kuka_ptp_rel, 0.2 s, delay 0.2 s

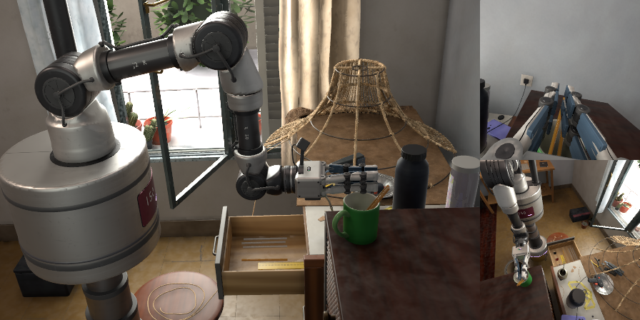R joints 5 70 109 0 -90 0, 675 -61 497, 99 -10 4, -10 -100 0, 12. Torso joints 291. Camera 485 -1084 1108, -8 88 -47, 100 5 -7

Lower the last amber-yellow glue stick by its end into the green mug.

PTP_REL {A1 -3.05, A2 -6.10, A3 5.87, A4 1.27, A5 6.58, A6 0.80}
